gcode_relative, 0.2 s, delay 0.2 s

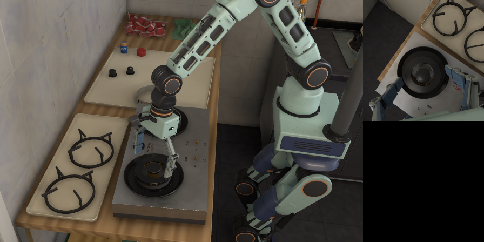R 481 313 942, 11 14 -98, 81 -59 0, 124. Base. Camera 312 1141 1785, 8 -78 -62, -99 -14 5

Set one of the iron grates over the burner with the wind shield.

G91 G1 X30.9 Y-25.5 Z2.7 A-1.4 B1.1 C-0.8 S84.2
